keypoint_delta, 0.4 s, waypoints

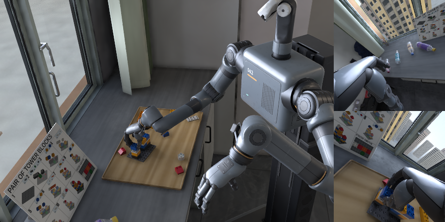R -234 1151 1366, -1 100 -1, -88 0 47, 25, tips 16 26 123, 25 68 124, 6 68 124, -13 42 57. L 89 817 733, 0 100 0, 91 0 42, 96, tips 17 13 122, 29 -106 123, 6 -107 125, -18 -107 121. Base. Camera 1240, -4 58 82, 100 7 0

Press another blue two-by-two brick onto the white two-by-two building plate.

R502502497486500509512499495t504532487i499482494m500483493r500499500 L501500500 B500500500
